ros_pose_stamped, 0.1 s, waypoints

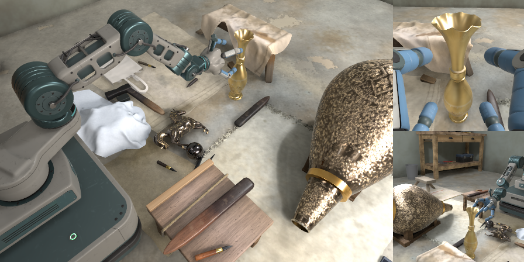R 909 61 294, 95 7 -31, -17 -72 -67, 100, tips 0 -59 157, 59 0 158, 0 59 157, -59 0 157. Camera 143 -580 1008, 43 47 -77, 74 -68 0
pose: {position: {x: 0.9090, y: 0.0615, z: 0.2943}, orientation: {x: -0.758, y: 0.283, z: -0.533, w: 0.246}}
gripper: {position: 0.0995}
thumb: {thumb_x: 0.0000, thumb_y: -0.0593, thumb_z: 0.1574}
index: {index_x: 0.0591, index_y: 0.0000, index_z: 0.1575}
middle: {middle_x: 0.0000, middle_y: 0.0592, middle_z: 0.1573}
ring: {ring_x: -0.0594, ring_y: 0.0000, ring_z: 0.1571}

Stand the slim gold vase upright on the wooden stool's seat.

pose: {position: {x: 0.9140, y: 0.0618, z: 0.2937}, orientation: {x: -0.759, y: 0.283, z: -0.534, w: 0.245}}
gripper: {position: 0.0994}
thumb: {thumb_x: 0.0000, thumb_y: -0.0600, thumb_z: 0.1570}
index: {index_x: 0.0591, index_y: 0.0000, index_z: 0.1571}
middle: {middle_x: 0.0000, middle_y: 0.0591, middle_z: 0.1570}
ring: {ring_x: -0.0598, ring_y: 0.0000, ring_z: 0.1572}
